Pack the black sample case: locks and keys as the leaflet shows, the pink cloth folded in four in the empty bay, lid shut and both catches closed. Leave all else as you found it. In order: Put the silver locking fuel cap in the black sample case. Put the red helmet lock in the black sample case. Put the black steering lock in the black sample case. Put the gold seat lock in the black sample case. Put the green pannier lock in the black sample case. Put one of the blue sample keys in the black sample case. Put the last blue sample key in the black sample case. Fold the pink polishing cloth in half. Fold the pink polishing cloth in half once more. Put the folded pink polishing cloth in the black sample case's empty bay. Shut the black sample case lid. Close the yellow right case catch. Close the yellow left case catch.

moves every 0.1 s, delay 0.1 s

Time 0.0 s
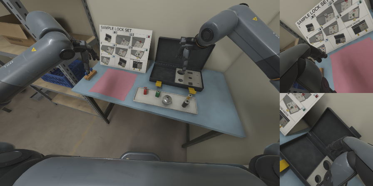C552 R558577361500600500504500600096t517487622i529606624m506607625r482607621e617555275 L437575355500600500495500400096t517513622i529394623m506393625r482393621e379563268

hold
R500498500 L500498500
R500493500e500493500 L500493500e500493500
R500486500e500485500 L500486500e500485500
R500479499e500480500 L500479499e500480500
R500475499e500478501 L500475499e500478501
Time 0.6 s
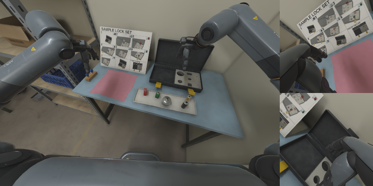C552 R558576361500600500504500600096t517487622i529606624m506607625r482607621e617556275 L437574355500600500495500400096t517513622i529394623m506393625r482393621e379564268

R500476500e499480501 L500476500e500480501
R500479500e500480501 L500479500e501481501
R500480500e500479500 L500480500e500480500
R500481500e500481500 L500482500e500481500
R500481500e500482500 L500481500e500481500
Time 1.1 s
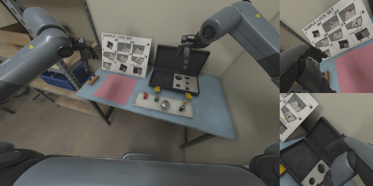C552 R558575361500600500504500600096t517487622i529606624m506607625r482607621e617555276 L437574355500600500495500400096t517513622i529394623m506393625r482393621e379563268

R500481500e500481500 L500481500e500481500
R500481500e500481500 L500481500e500481500
R500483500e500482500 L500482500e500482499
R500481500e500480500 L500481500e500480499
R500480500e500478499 L500480500e500478499
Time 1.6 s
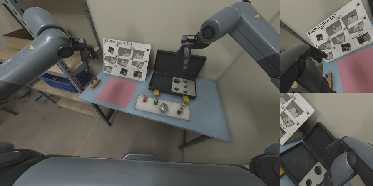C552 R558576361500600500504500600096t517487622i529606624m506607625r482607621e617554276 L437574355500600500495500400096t517513622i529394623m506393625r482393621e379562268

R500483500e501479499 L500483499e499479498
R500490499e501486499 L500489499e499486498
R500496499
hold
L500500501
